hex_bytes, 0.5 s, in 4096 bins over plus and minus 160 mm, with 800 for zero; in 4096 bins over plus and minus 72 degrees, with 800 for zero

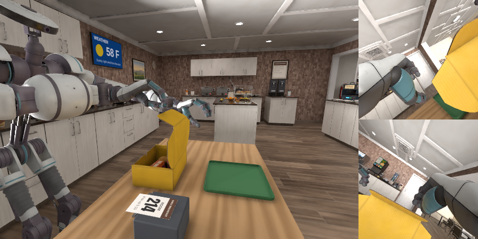R -63 75 682, 77 61 -19, 60 -79 -15, 0, tips 20 61 148, 34 59 153, 6 65 154. L 119 169 905, 60 67 -44, -54 74 40, 58, tips 22 -19 154, 30 -97 154, 6 -97 155. Base. Camera 379, 0 19 98, 100 0 0

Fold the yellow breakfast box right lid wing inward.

2717E78928018207E681C7E65938607FEA2C83B7FA9C2820800800800800800800825800800800800800800800800800800800800
